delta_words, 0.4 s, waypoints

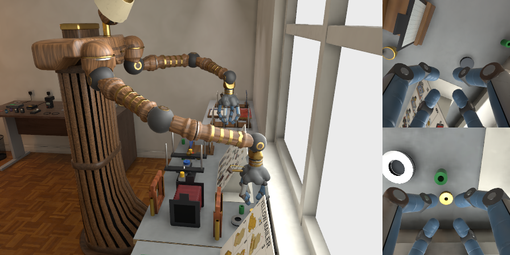R 268 762 1121, 0 100 1, 81 -1 59, 44, tips 0 -32 177, 32 0 177, 0 31 177, -32 0 177. L 227 598 1754, 0 100 0, 46 1 89, 38, tips 0 29 179, 29 0 179, 0 -29 179, -29 0 179. Base. Camera 835, -1 34 94, 100 2 0

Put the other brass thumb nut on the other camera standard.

R down 1 tipaway 0 close 4t500503500i494500499m500494499r506500499 L right 0 open 1t500500500i500500500m500500500r500500500 B500500500
